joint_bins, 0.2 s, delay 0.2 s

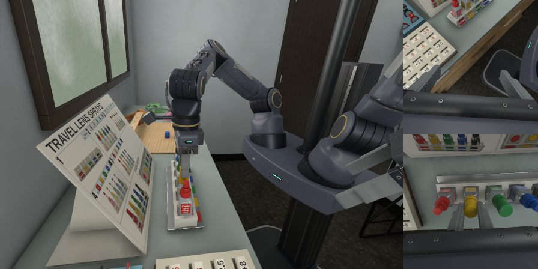R joints -14 62 36 66 -49 79 66, 526 65 120, 0 1 -100, -18 -98 -1, 23. L joints 49 -3 8 107 21 74 -112, 336 352 234, 27 -52 -81, -89 -46 0, 110. Torso joints 529. Base. Camera 678 508 410, -38 -85 -37, -92 39 6

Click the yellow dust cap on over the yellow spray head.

127 126 128 127 130 131 127 32 128 128 128 128 128 128 128 255 128 128 128 128
